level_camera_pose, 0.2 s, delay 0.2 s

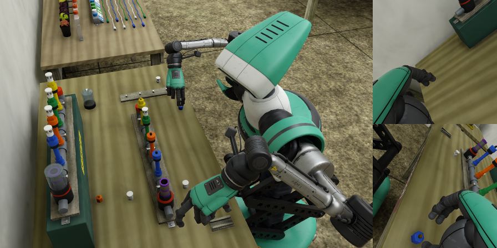R -33 945 1219, 0 100 -4, 10 -4 -99, 37, tips 15 21 124, 24 73 126, 6 72 125, -10 40 66, -22 39 59. L 39 729 494, 0 100 0, 96 0 27, 96, tips 15 12 123, 24 -105 124, 6 -106 125, -10 -40 66, -21 -39 59. Base. Camera 1001, 0 67 75, 100 1 0
R492736555500600496510496401037t500500500i500500500m500500500r500500500l500500500 L510682373500600500596500527096t500500500i500500500m500500500r500500500l500500500 B500500500

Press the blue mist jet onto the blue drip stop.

R492738555501600497510497401035t500502501i500497500m500498500 Li499500500
